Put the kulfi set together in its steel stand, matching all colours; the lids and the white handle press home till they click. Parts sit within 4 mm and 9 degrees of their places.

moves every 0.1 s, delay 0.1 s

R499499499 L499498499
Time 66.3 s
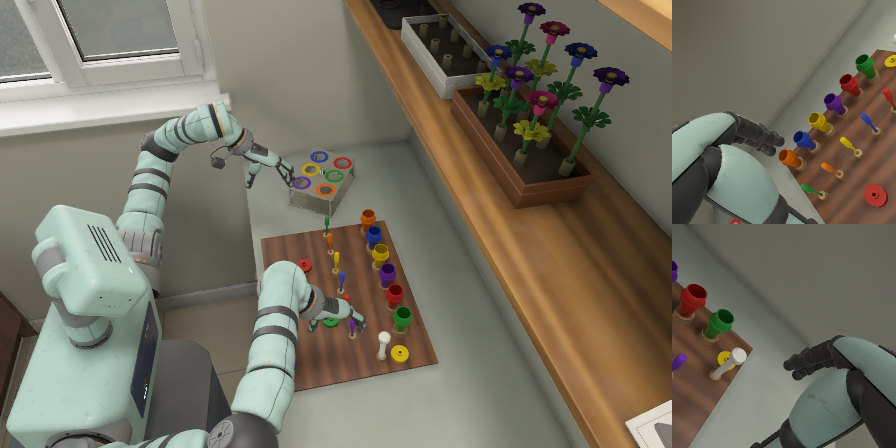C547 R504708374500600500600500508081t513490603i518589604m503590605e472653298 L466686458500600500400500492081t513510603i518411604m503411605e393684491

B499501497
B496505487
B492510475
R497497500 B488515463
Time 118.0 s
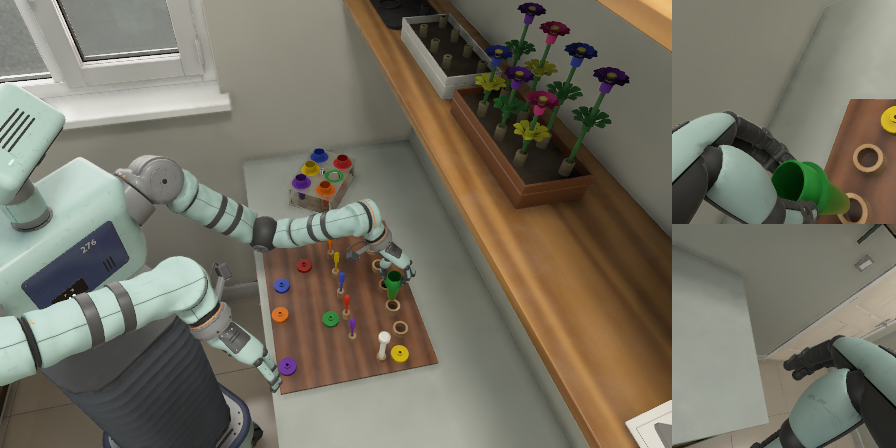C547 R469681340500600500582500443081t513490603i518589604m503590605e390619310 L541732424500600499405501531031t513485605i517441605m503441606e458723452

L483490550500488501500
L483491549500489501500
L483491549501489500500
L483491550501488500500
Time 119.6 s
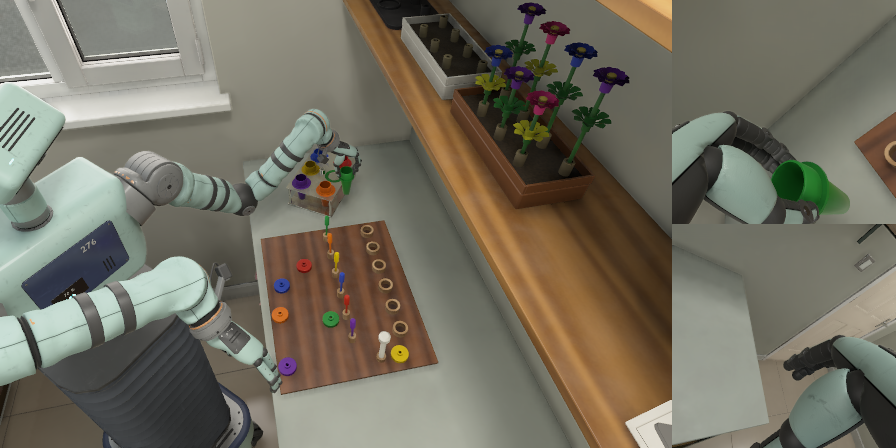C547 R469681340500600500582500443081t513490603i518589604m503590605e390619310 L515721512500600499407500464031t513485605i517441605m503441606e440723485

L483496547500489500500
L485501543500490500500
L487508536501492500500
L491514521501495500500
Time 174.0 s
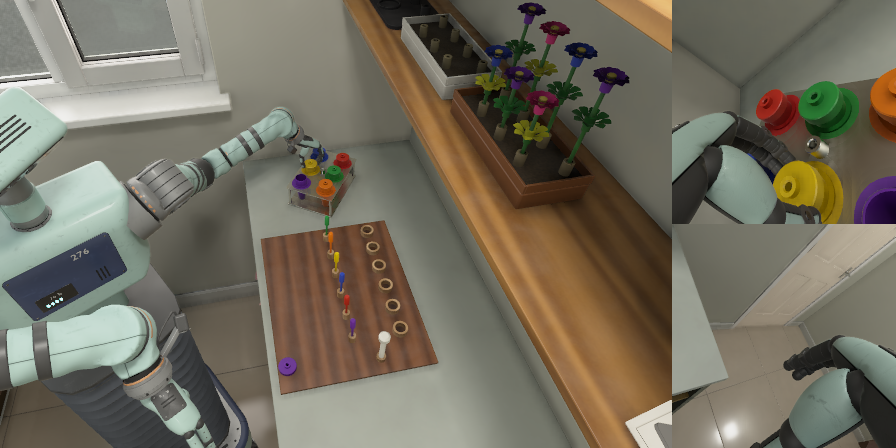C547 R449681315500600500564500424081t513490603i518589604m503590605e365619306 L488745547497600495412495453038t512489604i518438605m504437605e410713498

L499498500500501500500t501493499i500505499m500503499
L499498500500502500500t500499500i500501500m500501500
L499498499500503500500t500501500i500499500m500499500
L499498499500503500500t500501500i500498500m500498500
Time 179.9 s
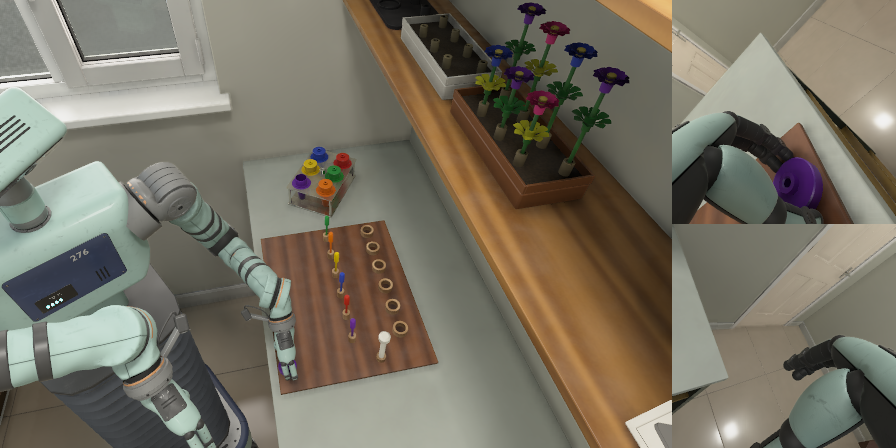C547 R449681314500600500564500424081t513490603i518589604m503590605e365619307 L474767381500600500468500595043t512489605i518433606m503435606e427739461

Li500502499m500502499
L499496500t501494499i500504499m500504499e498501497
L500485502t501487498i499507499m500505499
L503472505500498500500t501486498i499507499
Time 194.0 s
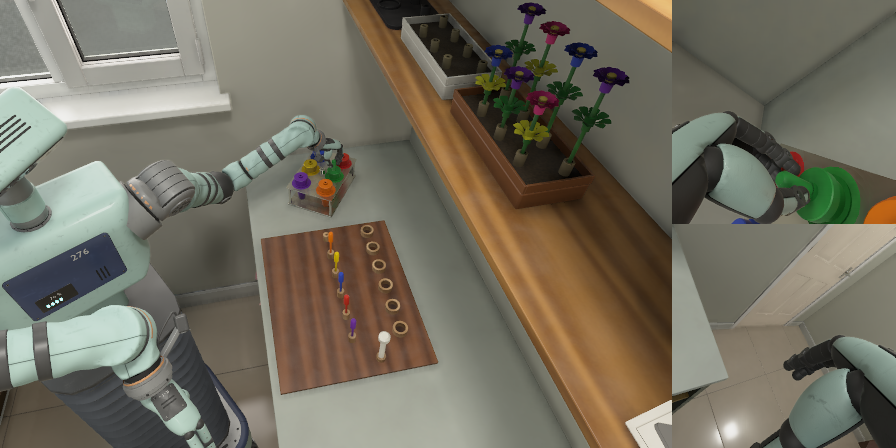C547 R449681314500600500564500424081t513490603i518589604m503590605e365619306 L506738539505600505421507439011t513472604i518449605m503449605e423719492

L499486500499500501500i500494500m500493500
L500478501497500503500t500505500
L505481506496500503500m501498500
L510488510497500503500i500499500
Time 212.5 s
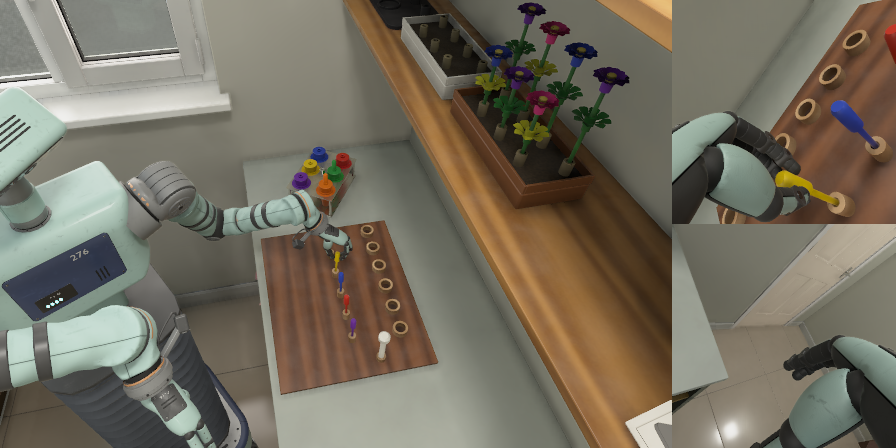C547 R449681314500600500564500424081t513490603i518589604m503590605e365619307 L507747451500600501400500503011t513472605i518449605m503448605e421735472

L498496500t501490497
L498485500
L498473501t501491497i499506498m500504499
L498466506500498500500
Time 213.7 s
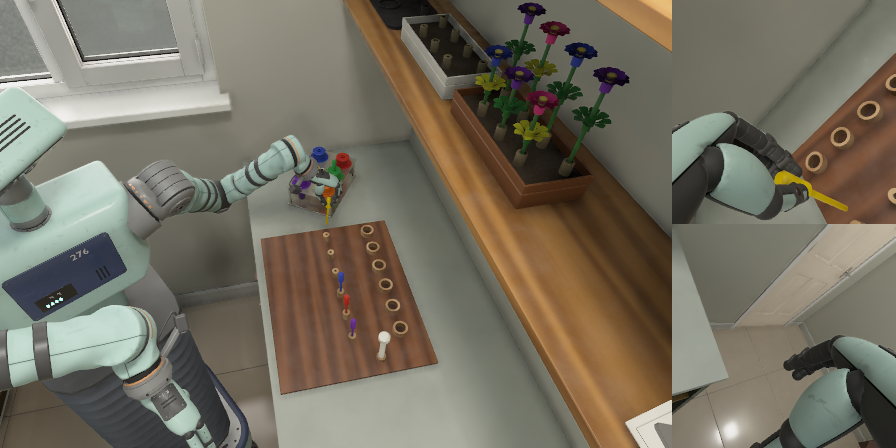C547 R449681315500600500565500424081t513490603i518589604m503590605e365619306 L501721481500600499403500477006t513470604i518452605m504450605e423724487

L489482550501488500500e493487514
L488483549501488500500e494487513
L488484549501487500500e495487511
L488484550501487500500e497487510
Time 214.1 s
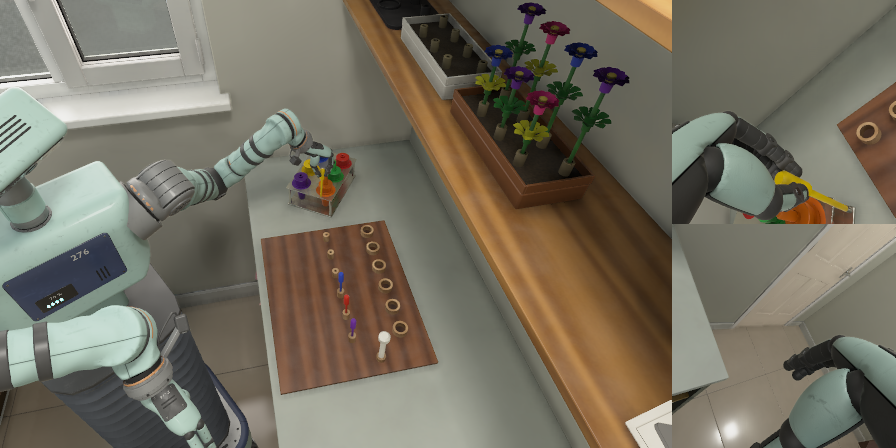C547 R449681314500600500564500424081t513490603i518589604m503590605e365619306 L497714503500600500408500460006t513470604i518452605m504450605e419718494

L488484550501488500500e499487510
L489485550501488500500e501487510
L489485549501488500500e503486510
L489486549501488500500e504486509
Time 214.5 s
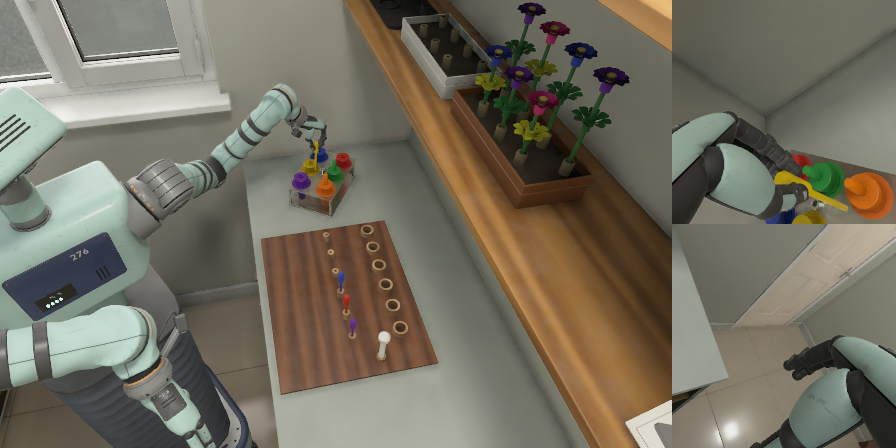C547 R449681315500600500565500424081t513490603i518589604m503590605e365619306 L492708526500600499418500443006t513470604i518452605m504450605e418711499

L489488549501487500500e505486508
L490495543501489500500
L491503535501491500500
L494511521
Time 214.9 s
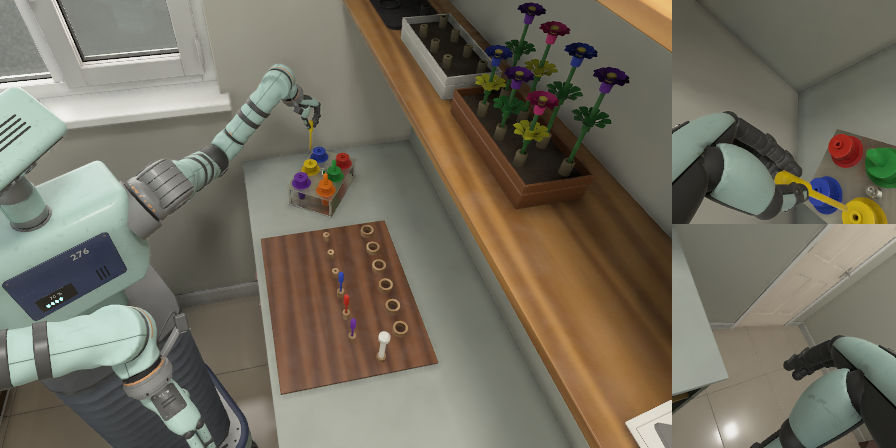C547 R449681315500600500565500424081t513490603i518589604m503590605e365619306 L488705546500600499428499430006t513470604i518452605m504450605e420705502

L497516508501498500500
L499511502501499500500
hold
hold
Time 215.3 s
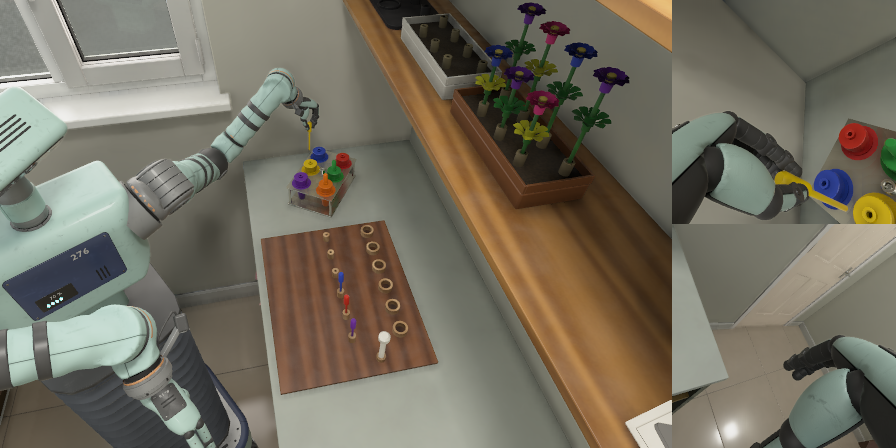C547 R449681315500600500564500424081t513490603i518589604m503590605e365619306 L488710550500600500431500428006t513470604i518452605m504450605e420707502

hold
hold
hold
L498511493503500498500
L496522487506500496500
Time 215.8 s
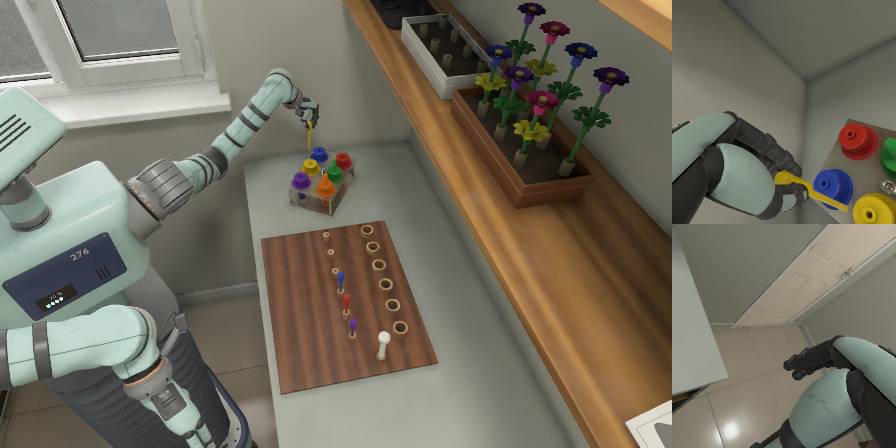C547 R449681315500600500564500424081t513490603i518589604m503590605e365619306 L488711550501600501431501428006t513470604i518452605m504450605e420707501

L497521490505500497500
L498516496
L499512500
L499510500
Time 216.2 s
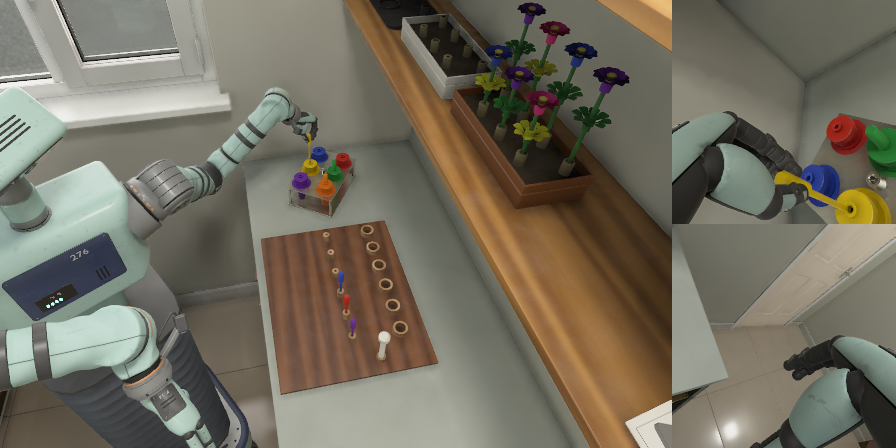C547 R449681314500600500564500424081t513490603i518589604m503590605e365619306 L487720547504600506431507428006t513470604i518452605m504450605e415715496

L499505500
hold
hold
hold
hold
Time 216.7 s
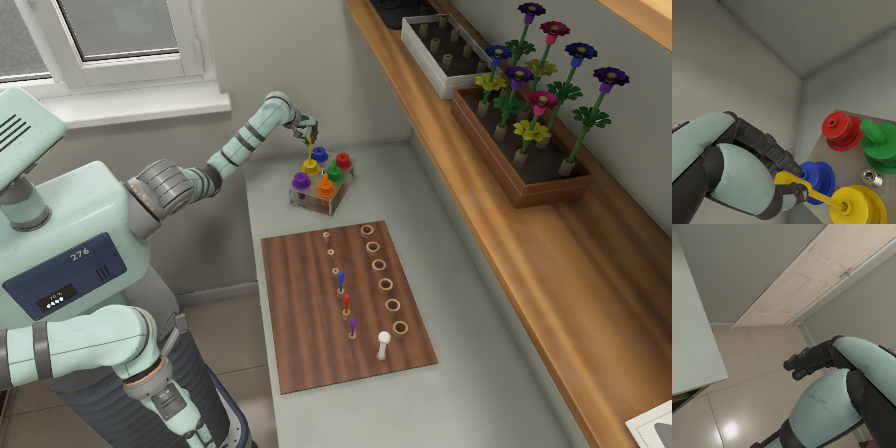C547 R449681315500600500564500424081t513490603i518589604m503590605e365619306 L487722547504600506431507428006t513470604i518452605m504450605e415717495

L499514500
L499531500e498515487
L499535499
L499531499
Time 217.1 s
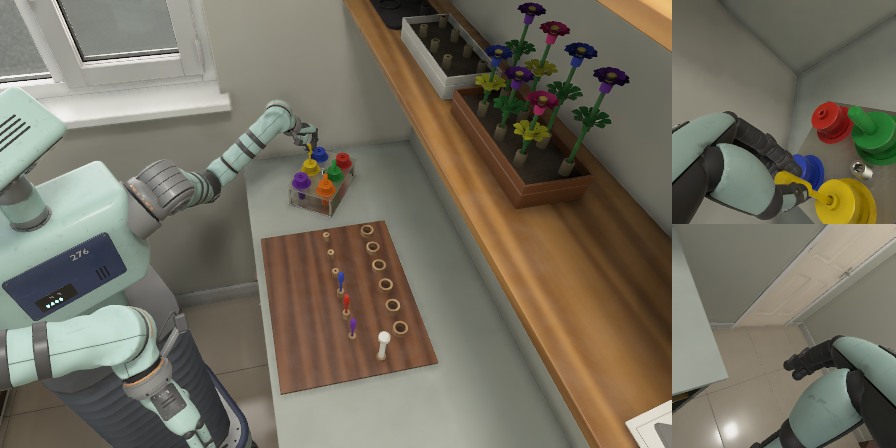C547 R449681315500600500564500424081t513490603i518589604m503590605e365619306 L487731547504600506431507428006t513470604i518452605m504450605e414720492

L499517499
L499505499
hold
hold
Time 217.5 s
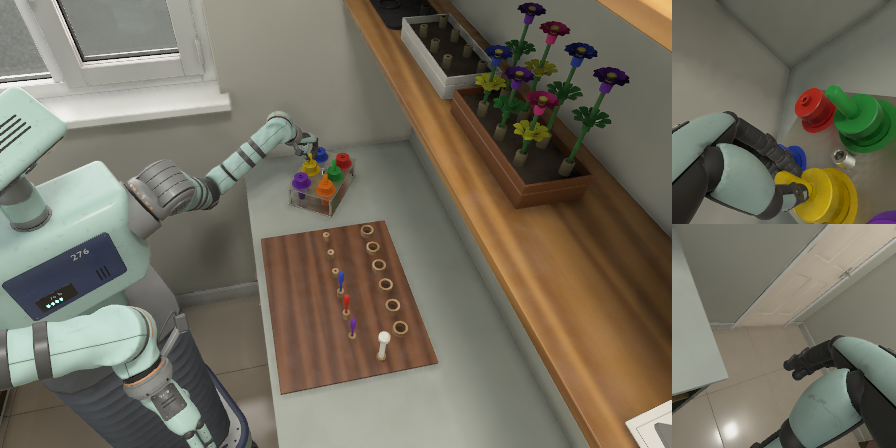C547 R449681315500600500564500424081t513490603i518589604m503590605e365619306 L487738547504600506431507428006t513470604i518452605m504450605e413723489

Lt500492498i500505498
L499499500t500497499i500502499m500501499
Lt500501500i500499500m500499500
Lt500501500i500498500m500498500
L499498500t500502500i500498500m500498500
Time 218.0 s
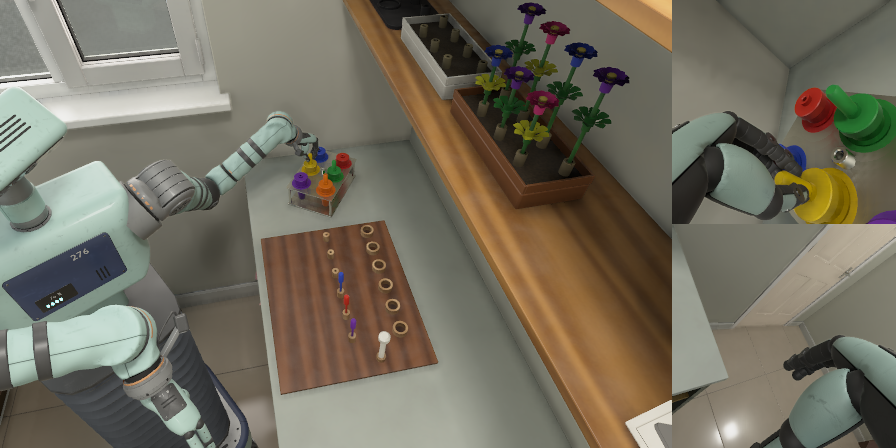C547 R449681315500600500564500424081t513490603i518589604m503590605e365619306 L487738547504600506431507428007t513471604i518451605m503450605e413723489

L499496500t500502500i500498500m500498500
L499486500498500501500t500506500i499493500m500494500
L500478501497500502500t500507500i500492500m500494500
L504481507496500502500i500494500
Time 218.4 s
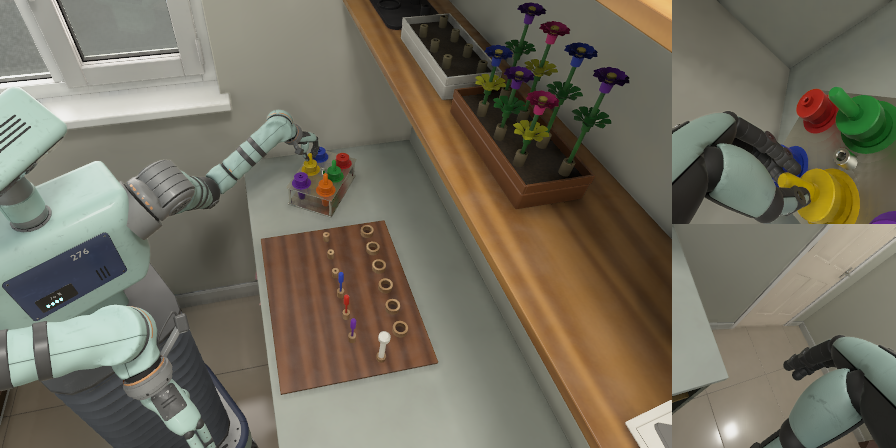C547 R449681315500600500564500424081t513490603i518589604m503590605e365619306 L487736547503600505431506428014t513473604i518448605m503446605e414722490

L508488512496500502500
L507496511
L504502506t500501500
L501506503
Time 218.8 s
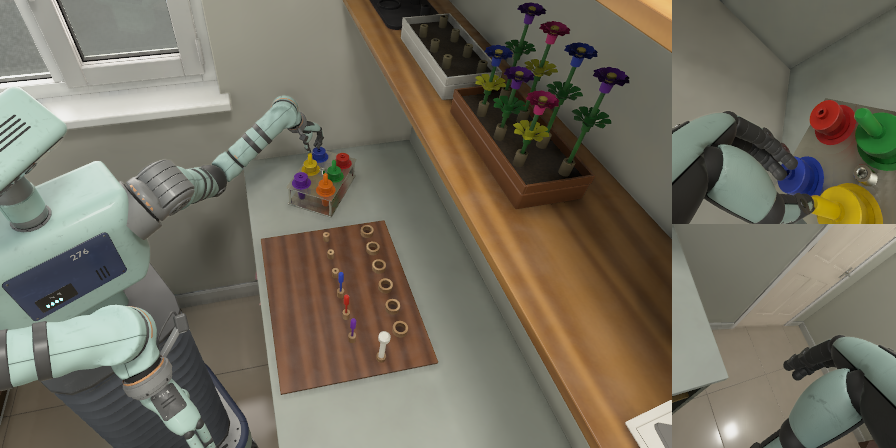C547 R449681315500600500564500424081t513490603i518589604m503590605e365619306 L490731551500600500431500428024t513479604i518442605m503442605e419716495

L499509500
L498511500
L498515501
L499515502t500503501
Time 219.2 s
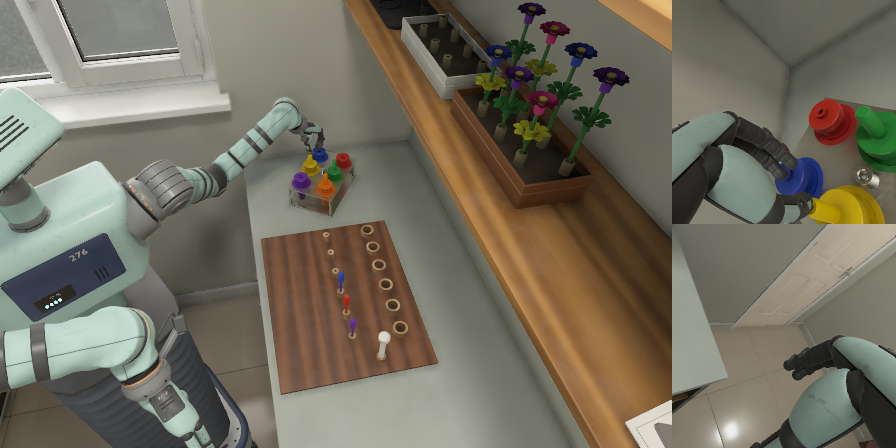C547 R448681314500600500564500424081t513490603i518589604m503590605e365619306 L490733551501600500431501428022t513477603i518442605m503442605e419716495

Lt499505502
L501509503t499507502
L501504502
L501499502t499508502
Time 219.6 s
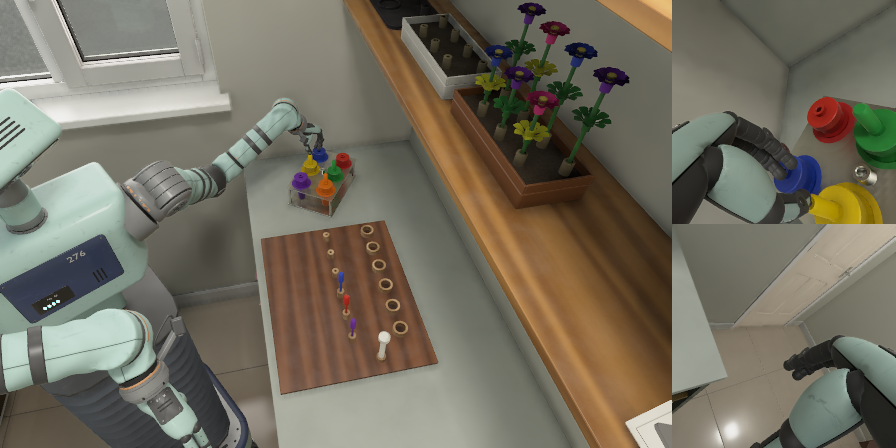C547 R448681314500600500564500424081t513490603i518589604m503590605e365619307 L490733551500600500431500428021t513476603i518442605m503442605e419716495

L500494501t499507502
L499493499
Lt500501500
L497497498t500497499
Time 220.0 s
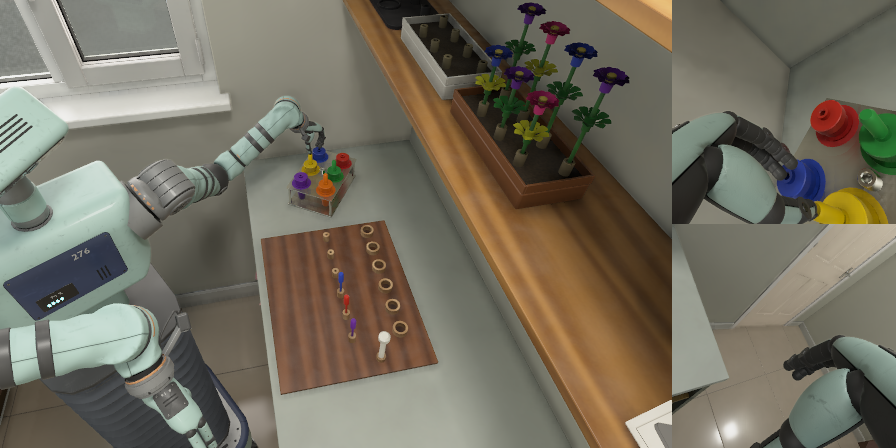C547 R450681315500600500564500424081t513490603i518589604m503590605e365619307 L491732552500600500431500428029t512483605i518442605m503442605e419716496

hold
L499497498t500500499i500497500m500497500
L501490492500502500500t500504500i500494500m500495500
L503484482500505500500m500495500e503502498
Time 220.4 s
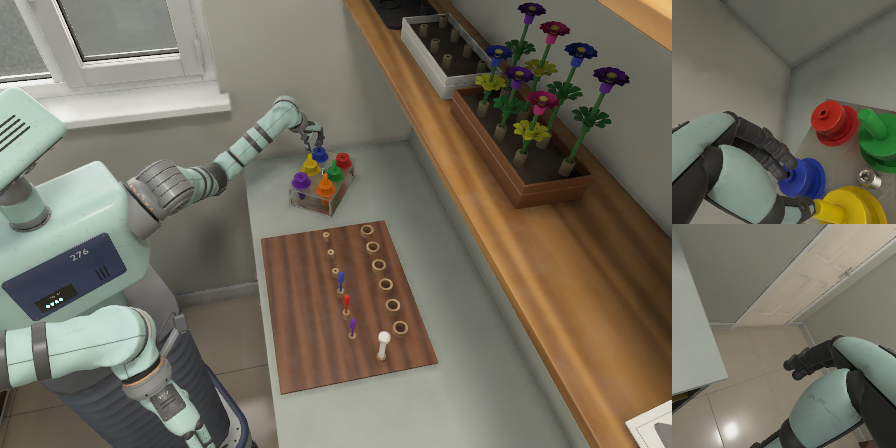C547 R449681314500600500564500424081t513490603i518589604m503590605e365619306 L490731551500600500431500428027t512481604i518441605m503441605e419716495

L505485467500508500500
L506490454500511500500
L507494449500513500500
L508497448499513500500
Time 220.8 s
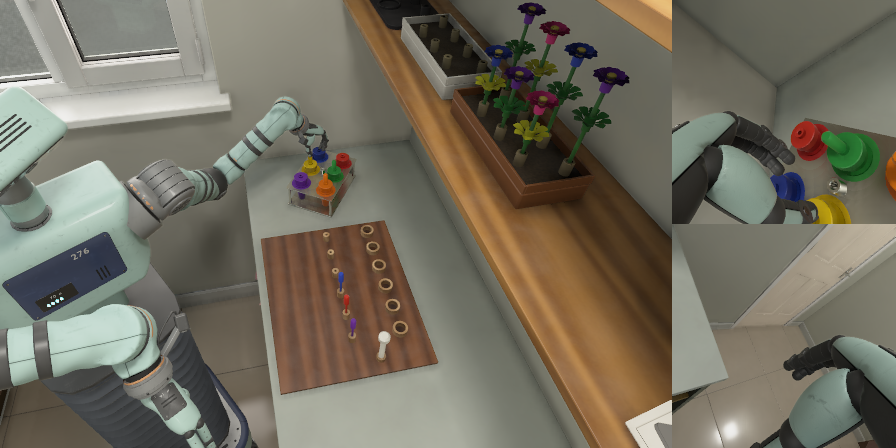C547 R449681315500600500564500424081t513490603i518589604m503590605e365619306 L493726538500600501423501436036t512485605i518436605m503436605e418719493

L509498447499513501500
L509499447499513501500e503510490
L509500447499514500500e504510489
L509500447499514500500e504508490
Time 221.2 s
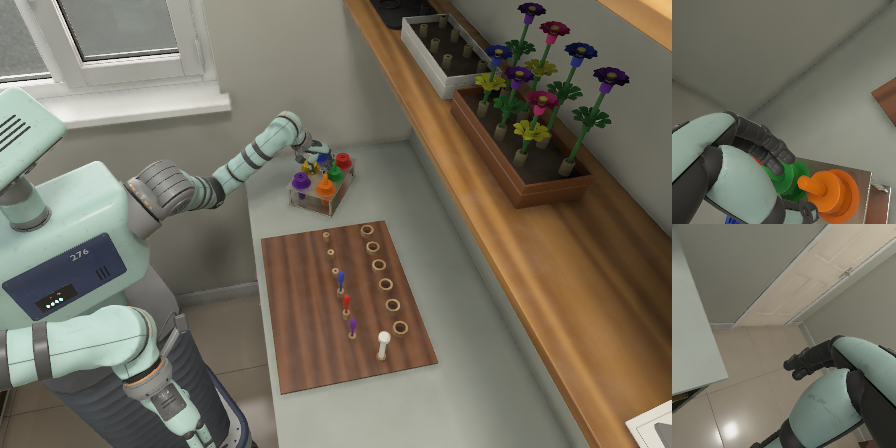C547 R449681315500600500564500424081t513490603i518589604m503590605e365619306 L496726515500600501412500452036t512485605i518436605m503436605e418723489

L508499447499513500500e505507492
L508500447499513500500e507506492
L508501447499513500500e509506492
L508501447499514500500e512506491
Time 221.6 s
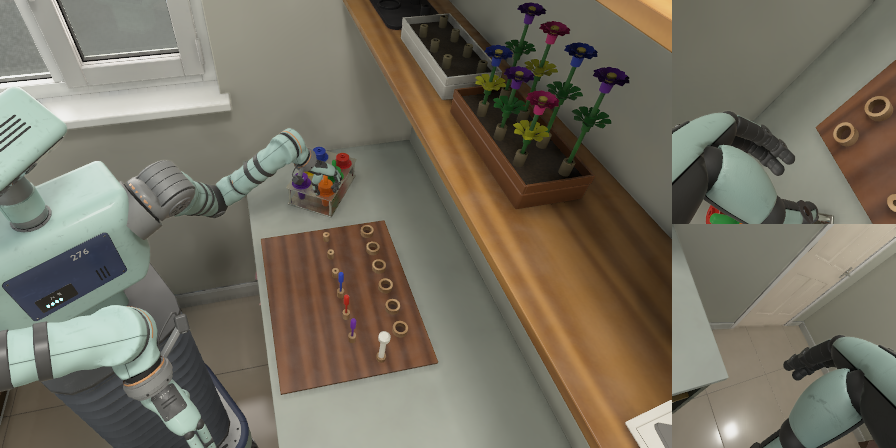C547 R449681314500600500564500424081t513490603i518589604m503590605e365619306 L500726492500600501404500470036t512485605i518436605m503436605e420727485

L508501447499514500500e514506490
L509501447499513500500e516505489
L509502448499513500500e517505488
L508503448499513500500e518505487
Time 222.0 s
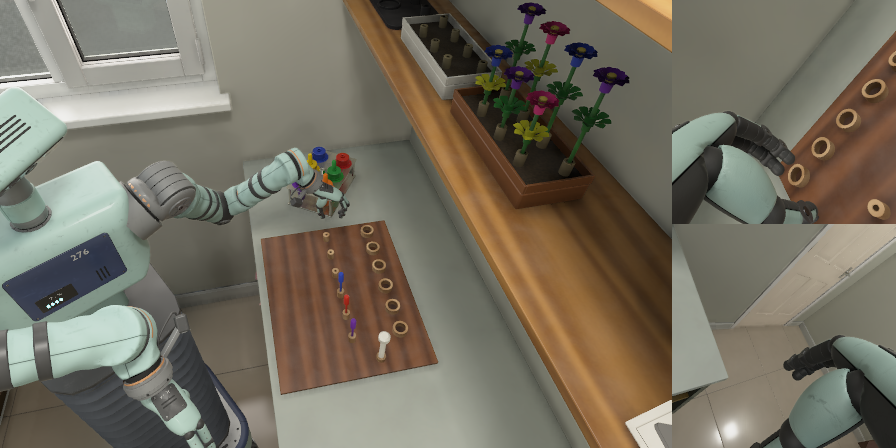C547 R449681314500600500564500424081t513490603i518589604m503590605e365619307 L504727469500600501401500490036t512485605i518436605m503436605e425729480

L507503448499513500500e519505485
L507503448500513500500e520505483
L507507452500513500500e517506481
L507511458499511500500
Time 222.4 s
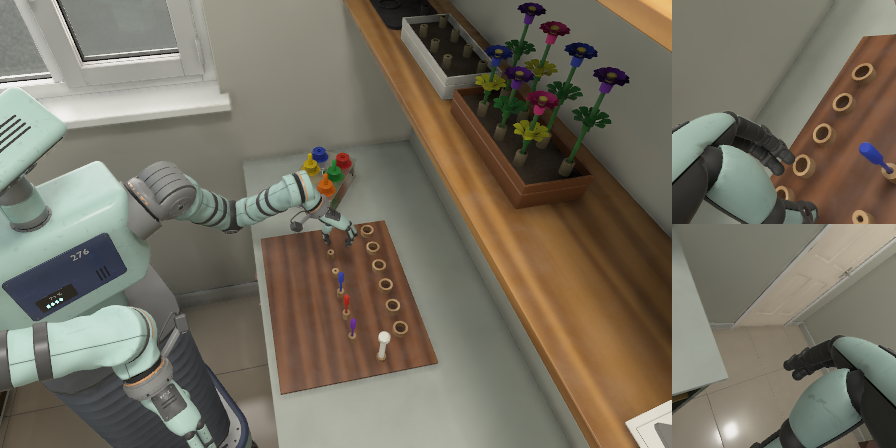C547 R449681314500600500564500424081t513490603i518589604m503590605e365619307 L508730446500600501400500510036t512485605i518436605m503436605e434731474

L504516472499507500500
L501517487
L499511497499501499500
hold
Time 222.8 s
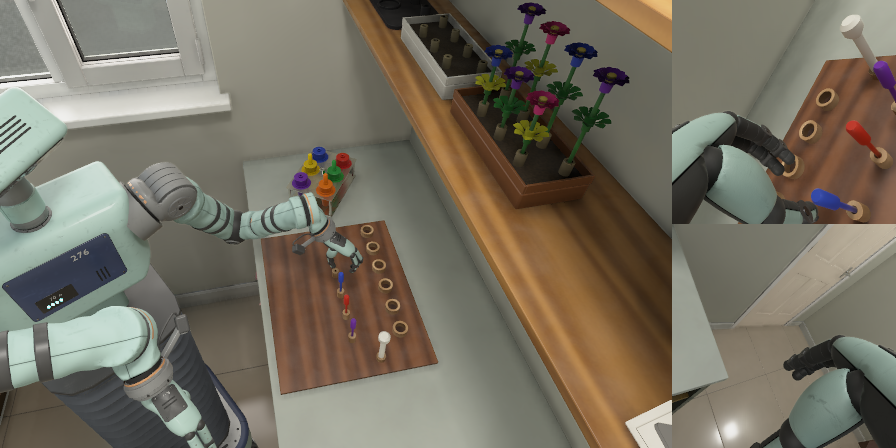C547 R449681314500600500564500424081t513490603i518589604m503590605e365619307 L510737433500600501402499520036t512485605i518436605m503436605e435735467

hold
L498498500500500500500
hold
L499500500t500496500i500503500m500502500
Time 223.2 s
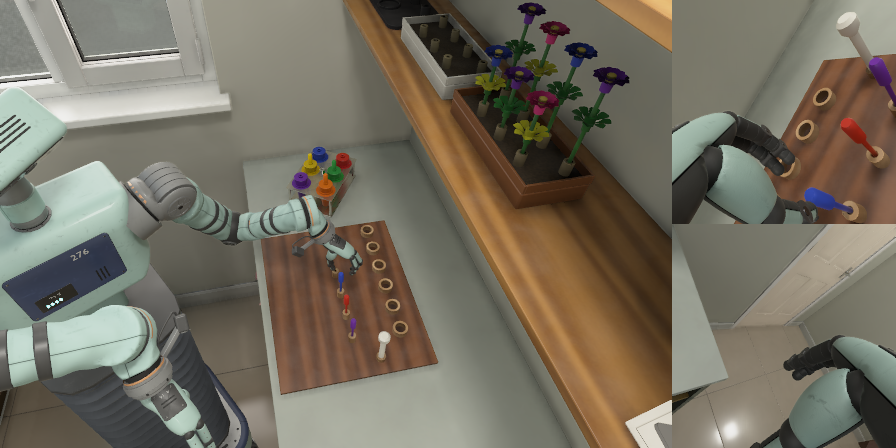C547 R449681314500600500564500424081t513490603i518589604m503590605e365619307 L510738433500600500402500521036t512485605i518436605m503436605e434735467

L498510501t500490500i500508500m500508500
L496520502t500487500i500512500m500512500
L496519501t500488500i500512500m500512500
L497513500t501498500i500502500m500501500
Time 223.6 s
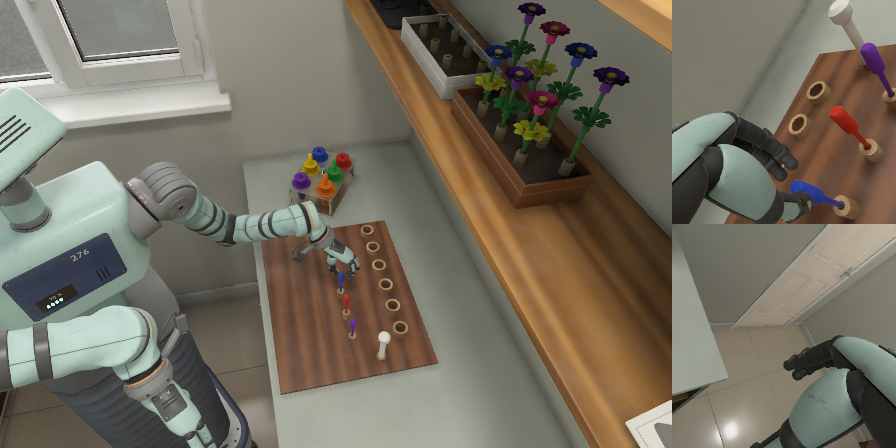C547 R449681314500600500564500424081t513490603i518589604m503590605e365619307 L509744433500600500402500521017t512475605i518445606m503445605e430736467

L499506500t501494498i499505498m500502499
Lt500497500i500504500m500504500
L499498500t500496499i500504500m500503500
Lt500493498i500505499m500503499
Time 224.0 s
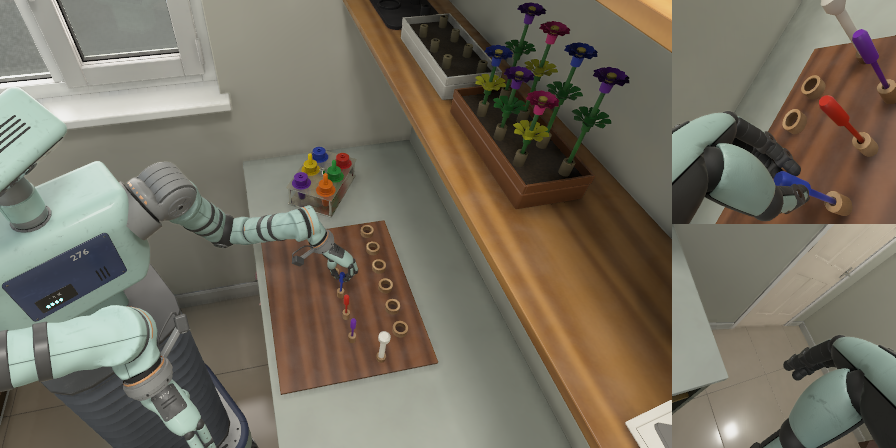C547 R449681314500600500564500424081t513490603i518589604m503590605e365619307 L509747433500600500402500521008t513471604i518450605m503449605e428737466

Lt501488495i499506497m500503498
L498496500t501489496
L498485500t501491497m500504499
L499473501t500494498i500504499
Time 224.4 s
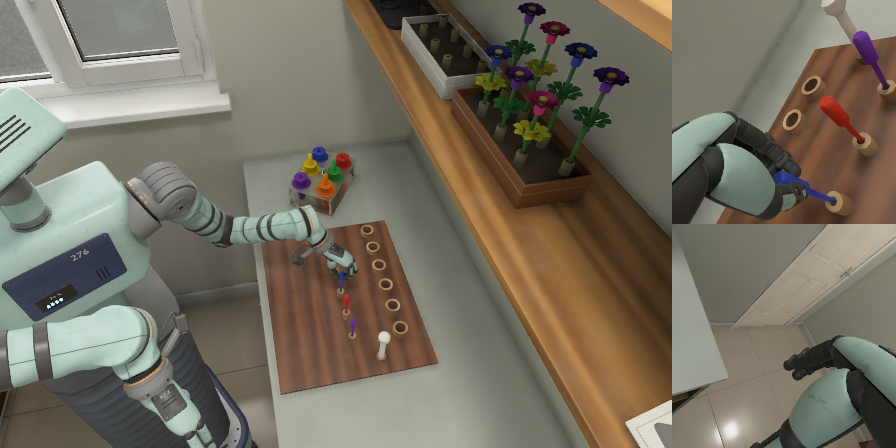C547 R449681314500600500564500424081t513490603i518589604m503590605e365619307 L509746433500600500402500521006t513468604i517451605m503449605e428737467

L498466506500499500500m501504499e518493504
L497463514500497500500e518490508
L496465527500494500500t500493498i500505498e511487516
L494470539500491500500t500492497i499506498e503485523
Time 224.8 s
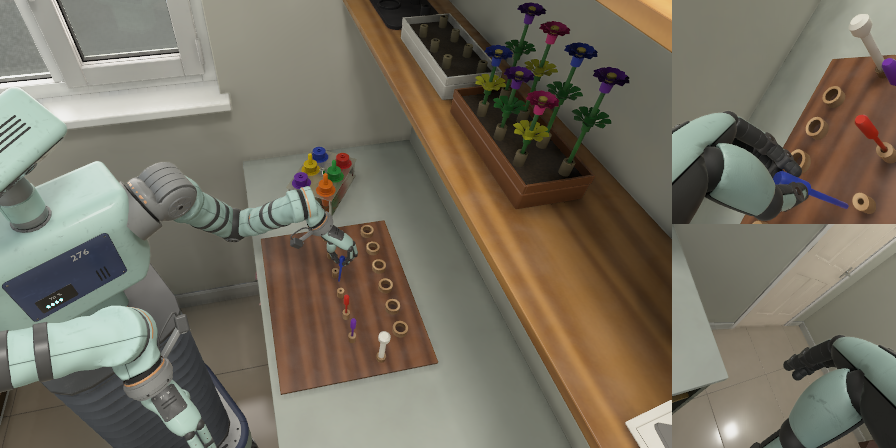C547 R449681314500600500564500424081t513490603i518589604m503590605e365619307 L509731438500600500402500518006t513469604i518452605m503449605e435734469

L492475546500490500500t500490497m500505498e497485525
L492477548500489500500e494485525
L493478548501489500500i500506498e493485523
L493480548501489500500e492485521
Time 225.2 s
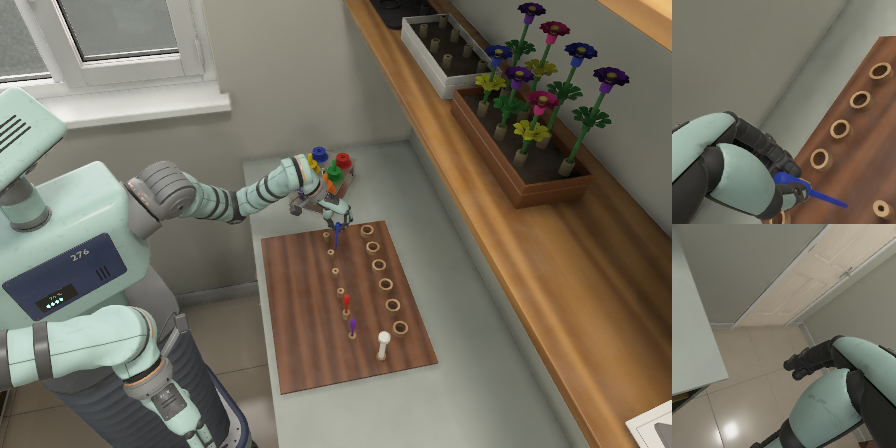C547 R449681315500600500565500424081t513490603i518589604m503590605e365619307 L507721458500600499400500502006t513469604i517452605m503449605e434727480

L493481548500489500500e491486519
L493481548500489500500e492486518
L492483549501488500500e492487515
L492484550501488500500e493488513
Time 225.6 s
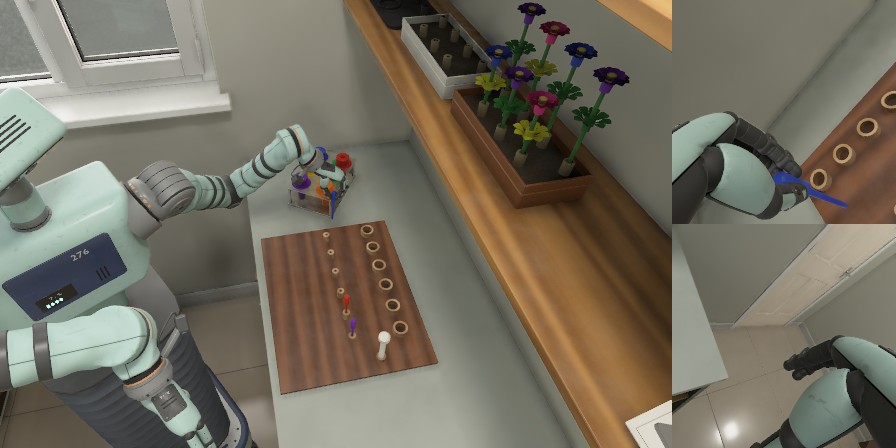C547 R449681314500600500565500424081t513490603i518589604m503590605e365619306 L504713479500600499401500486006t513469604i518452605m503449605e431721488

L493485550501489500500e495489511
L493486550501489500500e497490509
L493487550501488500500e499491508
L492489551501488500500e501491507
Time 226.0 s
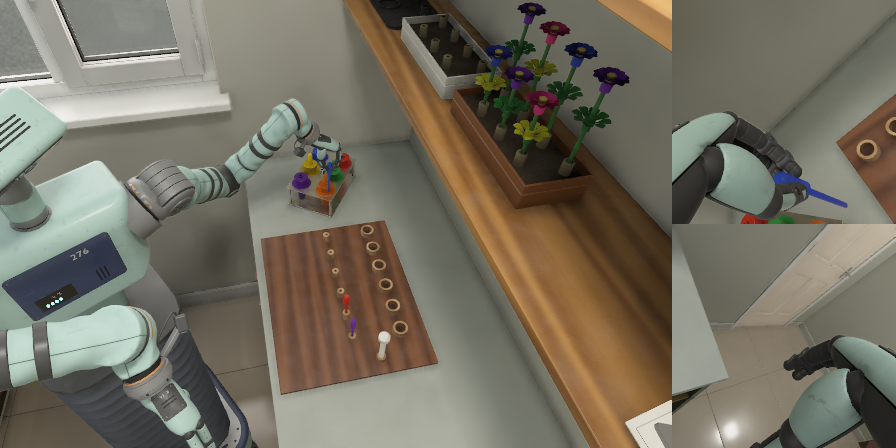C547 R449681315500600500564500424081t513490603i518589604m503590605e365619306 L502707502500600500405500469006t513469604i518452605m503449605e428715494

L492490551501488500500e502492506
L493490551501488500500e504490506
L493492551501488500500e505489506
L492494551501488500500e506489506
